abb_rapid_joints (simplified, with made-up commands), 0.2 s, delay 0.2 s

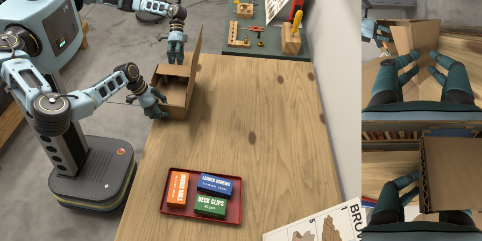R joints 77 44 -97 117 -137 69 171, 499 -108 875, 51 7 -86, -5 100 6, 3, tips 18 -10 129, 19 10 128, -19 9 129, -19 -10 130. L joints 37 52 -39 98 -80 70 114, 495 149 925, 9 -73 -67, 6 68 -73, 16, tips 18 21 131, 19 -10 127, -19 -13 128, -19 21 131. Torso joints 691. Base. Camera 735 -869 1675, -15 67 -73, 98 19 -2
T_ROB_R: MoveAbsJ [76.8,43.8,-97.5,116.5,-136.8,69.1,171.3], v10, fine, tool0;
T_ROB_R: g_MoveTo 3.2;
T_ROB_R: Set_thumb [18.4,-9.7,128.9];
T_ROB_R: Set_index [18.6,9.7,127.9];
T_ROB_R: Set_middle [-18.6,8.7,129.1];
T_ROB_R: Set_ring [-18.6,-10.5,129.5];
T_ROB_L: MoveAbsJ [36.8,51.6,-38.8,98.0,-80.3,69.7,114.4], v10, fine, tool0;
T_ROB_L: g_MoveTo 15.5;
T_ROB_L: Set_thumb [18.3,21.2,131.1];
T_ROB_L: Set_index [18.6,-10.5,126.9];
T_ROB_L: Set_middle [-18.6,-12.8,127.9];
T_ROB_L: Set_ring [-18.6,21.4,131.3];
Set_torso [691.2];
Set_base [0.0,0.0,0.0];

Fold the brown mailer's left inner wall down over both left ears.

T_ROB_R: MoveAbsJ [76.8,43.1,-97.5,116.1,-136.6,68.8,171.1], v20, fine, tool0;
T_ROB_R: g_MoveTo 0.0;
T_ROB_R: Set_thumb [18.3,7.0,120.4];
T_ROB_R: Set_index [18.6,-13.4,114.5];
T_ROB_R: Set_middle [-18.6,-17.0,112.6];
T_ROB_R: Set_ring [-18.6,20.1,110.0];
T_ROB_L: MoveAbsJ [45.7,48.1,-47.5,101.8,-95.9,75.2,129.6], v200, fine, tool0;
T_ROB_L: g_MoveTo 25.3;
T_ROB_L: Set_thumb [18.4,19.8,131.2];
T_ROB_L: Set_index [18.6,-23.4,131.8];
T_ROB_L: Set_middle [-18.6,-22.9,132.2];
T_ROB_L: Set_ring [-18.6,18.5,131.0];
Set_base [-0.1,0.0,0.0];
